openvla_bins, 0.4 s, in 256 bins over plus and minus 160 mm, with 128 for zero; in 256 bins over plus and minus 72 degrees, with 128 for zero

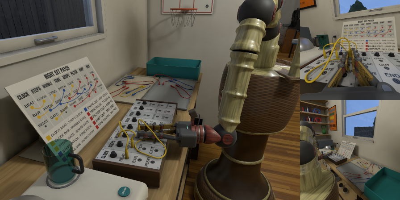R -24 111 698, -100 -4 4, 5 -42 91, 9. Base. Camera 1318, 0 -91 -42

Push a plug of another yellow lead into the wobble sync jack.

126 117 122 128 128 128 0 128 128 128
